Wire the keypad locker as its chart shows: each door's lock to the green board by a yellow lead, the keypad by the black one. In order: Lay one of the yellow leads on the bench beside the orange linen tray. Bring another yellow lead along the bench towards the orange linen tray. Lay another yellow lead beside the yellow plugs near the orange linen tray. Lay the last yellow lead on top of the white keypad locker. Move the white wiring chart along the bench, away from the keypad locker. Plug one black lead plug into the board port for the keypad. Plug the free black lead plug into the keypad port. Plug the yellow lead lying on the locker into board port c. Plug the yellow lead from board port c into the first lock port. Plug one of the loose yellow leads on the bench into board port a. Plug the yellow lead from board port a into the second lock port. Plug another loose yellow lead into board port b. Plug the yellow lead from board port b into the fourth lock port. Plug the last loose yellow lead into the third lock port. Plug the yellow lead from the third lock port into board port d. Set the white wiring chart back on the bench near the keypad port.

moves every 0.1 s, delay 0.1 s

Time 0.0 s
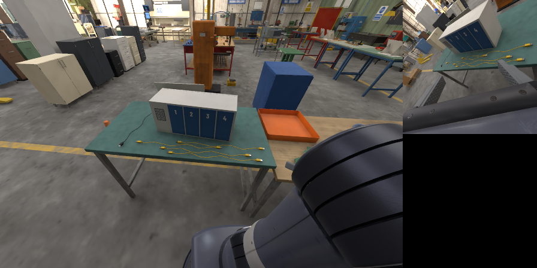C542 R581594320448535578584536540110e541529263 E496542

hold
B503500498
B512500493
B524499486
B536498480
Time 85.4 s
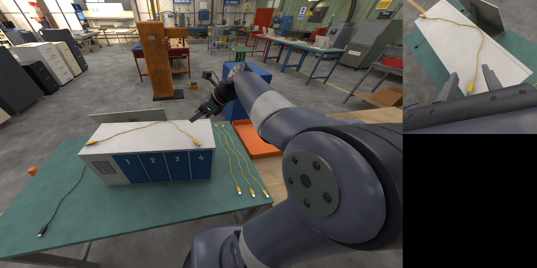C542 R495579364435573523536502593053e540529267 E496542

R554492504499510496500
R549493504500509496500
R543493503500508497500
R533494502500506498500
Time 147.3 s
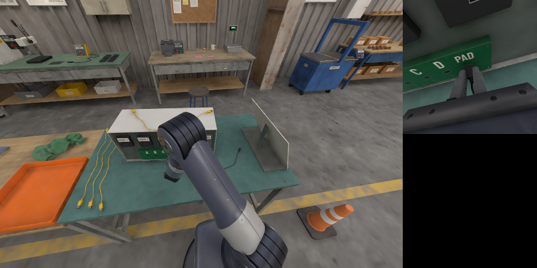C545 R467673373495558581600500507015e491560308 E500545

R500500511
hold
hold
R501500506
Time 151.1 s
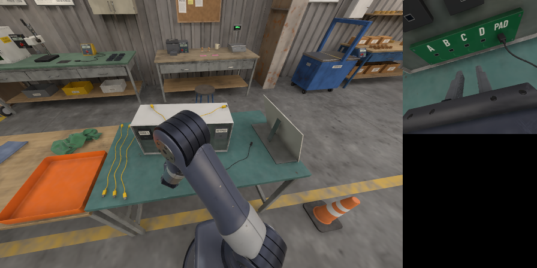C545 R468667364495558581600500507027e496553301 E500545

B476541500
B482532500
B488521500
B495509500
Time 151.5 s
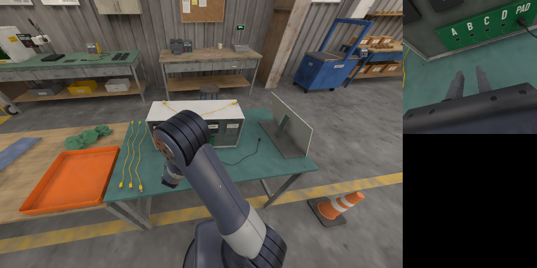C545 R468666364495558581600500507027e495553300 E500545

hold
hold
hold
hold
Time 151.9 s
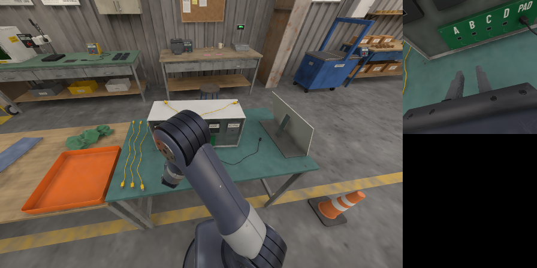C545 R468667364495558581600500507027e493553299 E500545

hold
hold
R506500501499501499500
R513500502498502498500
R523501505496503498500
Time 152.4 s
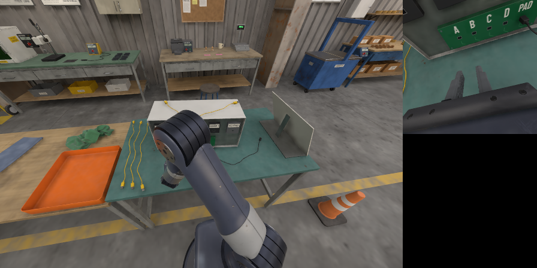C545 R468667364496559581600499506027e494553299 E500545

R532502507494504497500
R542502509492506495500
R550502510491507495500
R553503511490508497500
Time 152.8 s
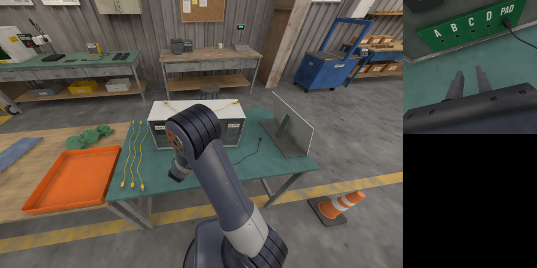C545 R481668367504565576600494500027e501550303 E500545

R556502511490508498500
R555502511491508499500
R554502510492508500500
R554503511492508501500
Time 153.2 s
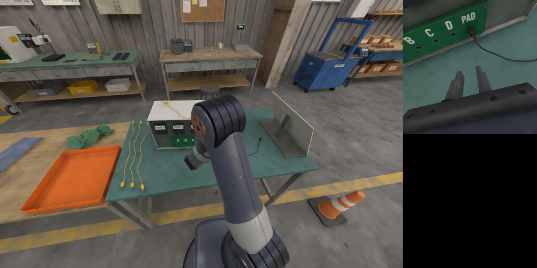C545 R504669373515575564599489490027e513547308 E500545

R554502511493507502500
R554501512495507503500
R553501512497507504500
R553502512498506504500
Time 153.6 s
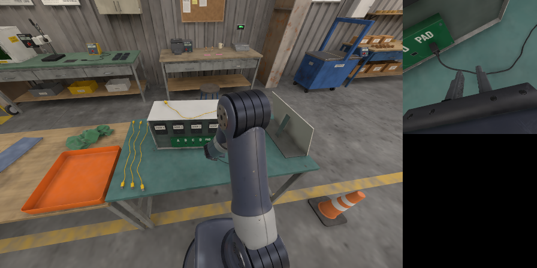C545 R527670379519582554598490481027e527546313 E500545

R554502512498506504500
R553501512500505504500
R552500513502504504500
R553500513503504504500
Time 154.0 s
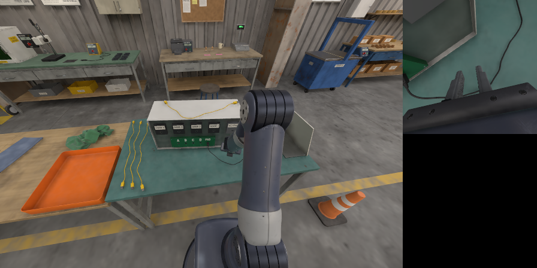C545 R550671385518584551596496472027e541547316 E500545

R552500514504503503500
R554500515505503502500
R553499515506502501503
R551499517507501500500
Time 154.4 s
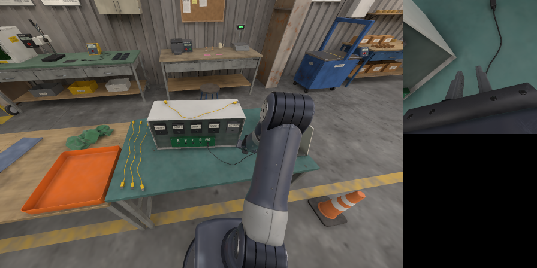C545 R572672392516583554595503468027e555551319 E500545

R548499520508500499507
R545500526509498497500
R542500532511497496510
R537501538512496495500
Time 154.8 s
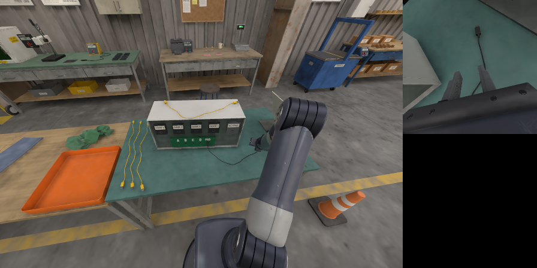C545 R593673402516576563595506469035e567557322 E500545

R533503541512495493508
R527508538510496493500
R521512533509496494503
R514514525507497496500
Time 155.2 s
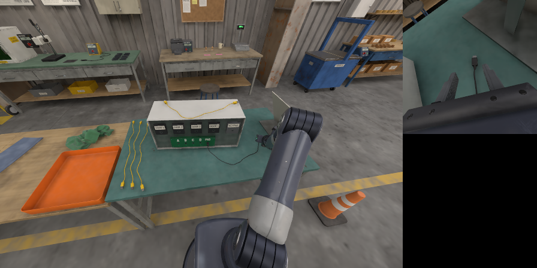C545 R607675419517564575597503476052e576570329 E500545

R509514517504499497500
R504511509
R501509504501500499500
hold
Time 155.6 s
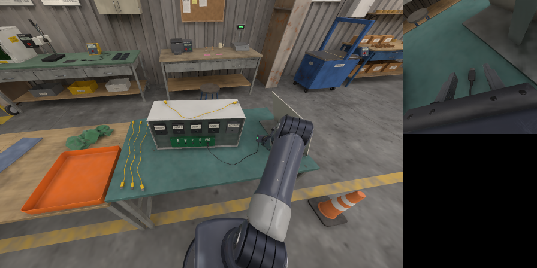C545 R611681427518558579598500478055e579580334 E500545

hold
hold
hold
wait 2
R499499499
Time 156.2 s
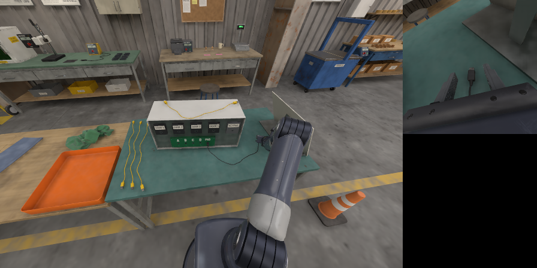C545 R611683428518558580598500479055e579582335 E500545

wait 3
R500500499500500500478
R500502500
R500504501501501500500
R500504502
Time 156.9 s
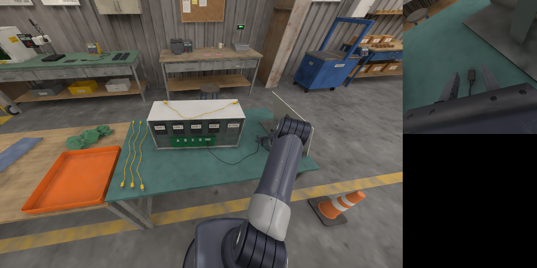C545 R611683428518558580598500479040e579582335 E500545

R500504502500501500500
R500504502
R499504501500501500500
R499504500
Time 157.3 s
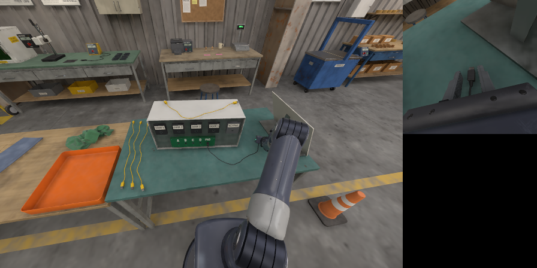C545 R611685429519557580597500477033e579584336 E500545

R500505500
R500505500
R500505500
R499504499
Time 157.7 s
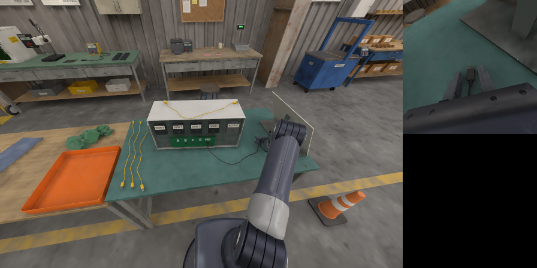C545 R611688430519557580597500476033e579586337 E500545

R500504499
R500506499
R500499499
hold
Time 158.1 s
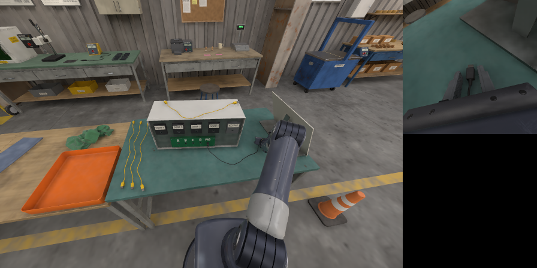C545 R611689430519557580597500477033e579588338 E500545

hold
hold
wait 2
R500499499500500500467
hold
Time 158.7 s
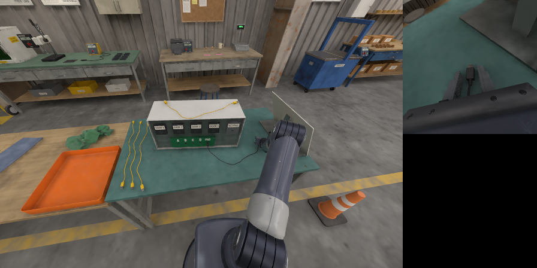C545 R611689430519557580597500476033e579587337 E500545

hold
hold
hold
hold
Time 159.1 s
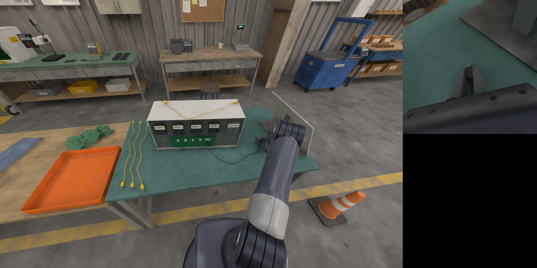C545 R611689430519557580597500476015e579587337 E500545

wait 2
R499494500
R499489499
R497481496501499500500
R494474493
R489466488500498500500
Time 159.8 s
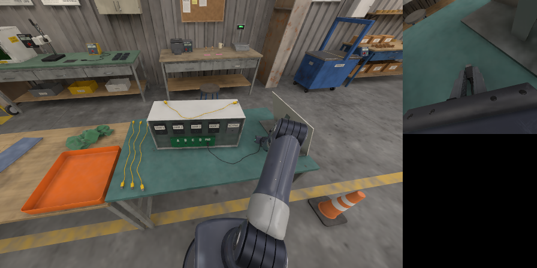C545 R610685429519557580597500477015e579584336 E500545

R483462483499496500500
R477463478500495500500
R471466474500495501500
R466470473500494501500
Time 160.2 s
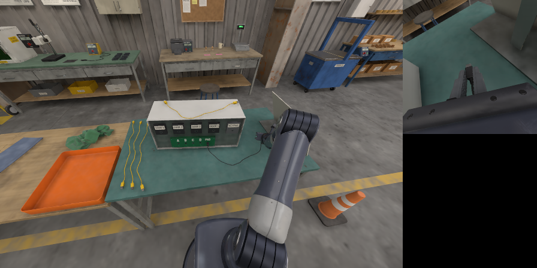C545 R604669422515557581598500482015e574568329 E500545

R462473473500494500500
R459478473500494500500
R456481473500494500500
R455483473500494500500
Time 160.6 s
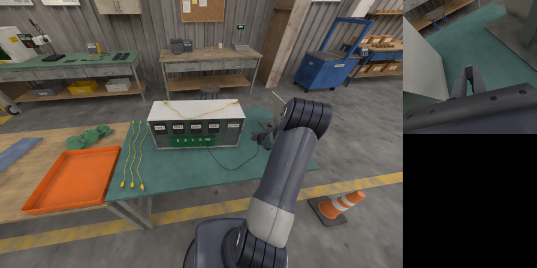C545 R589658410508557582599500490015e567554319 E500545

R453483473500494500500
R454484474500494500500
R455484475500494500500
R459486478500494501500
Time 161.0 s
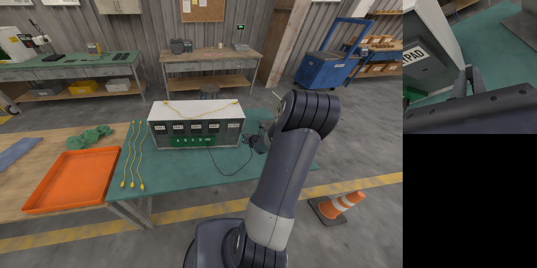C545 R570651398502557582600500498015e557544310 E500545

R464489484500495501500
R472494493500496500500
R478497501500497500500
R487500508
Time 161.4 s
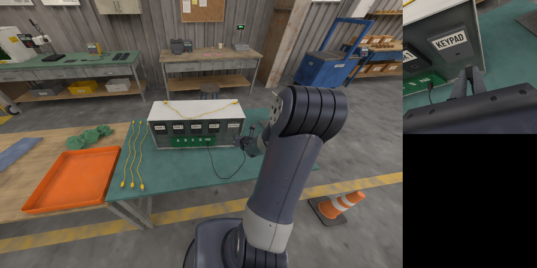C545 R554646391496557582600500505015e550539303 E500545

R494502512500499500500
R498503511
R499502507
R500500503
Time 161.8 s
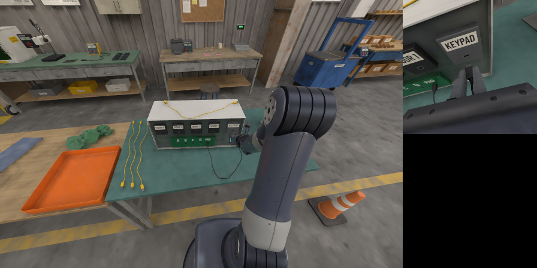C545 R550647395494557582600500507015e549540305 E500545

hold
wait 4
R501500500
hold
hold
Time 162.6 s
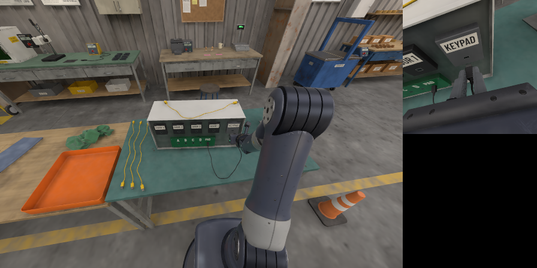C545 R550647396494557582600500507015e549541306 E500545

R500500499
hold
R500500500
R500500502
R499500504
R499500505
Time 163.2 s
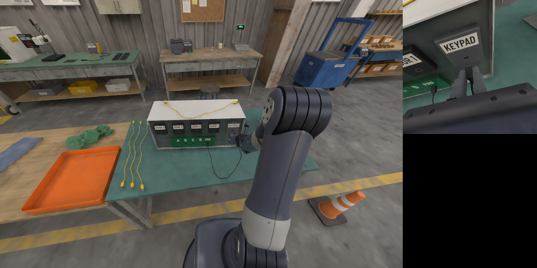C545 R550647397494557582600500507015e549541307 E500545

R499500505
R499500505
R499500505
R499500505
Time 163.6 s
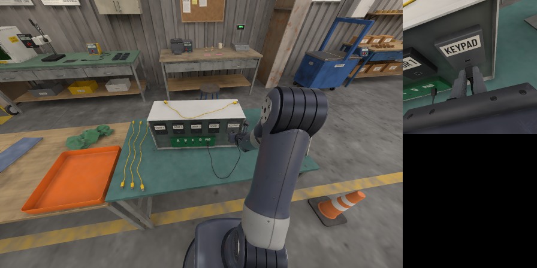C545 R549648400494557582600500507015e548542308 E500545

R500500505
R500500505
R500499504
R501499502
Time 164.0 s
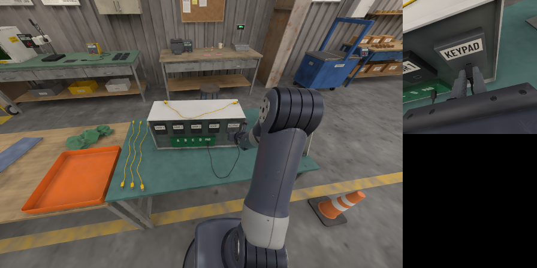C545 R549648402494557582600500507015e548543310 E500545

hold
R500500501
hold
R500500501
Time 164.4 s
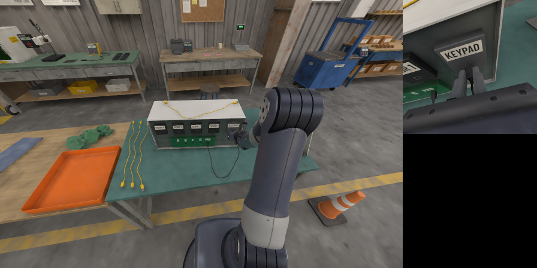C545 R549648402494557582600500507015e548543310 E500545

R500500503
R500500506
R500499507499500500500
R500500509
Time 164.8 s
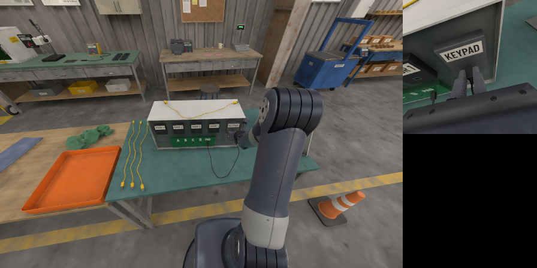C545 R549648403494558582600500507015e548543311 E500545

R500500510
R500500511
R500500509
hold
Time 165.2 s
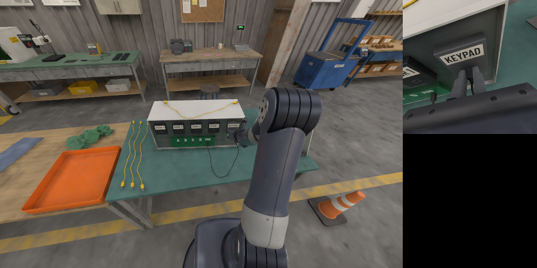C545 R549648405494559581600500507015e548543311 E500545

R500500507
R500500504
R500500502
R500500499
